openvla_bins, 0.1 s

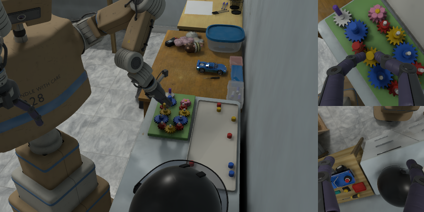R -325 72 737, 0 80 60, 56 -50 66, 126, tips 0 -74 146, 0 74 147. L 23 -9 1326, 37 44 82, 72 42 -56, 13, tips 0 14 146, 0 -16 146. Base. Camera 856, 0 -80 -60

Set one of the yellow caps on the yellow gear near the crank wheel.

128 128 128 128 128 128 255 128 128 128 128 128 128 128 130 129 128 128 128 0 128 128 128 128 128 128 128 128 128
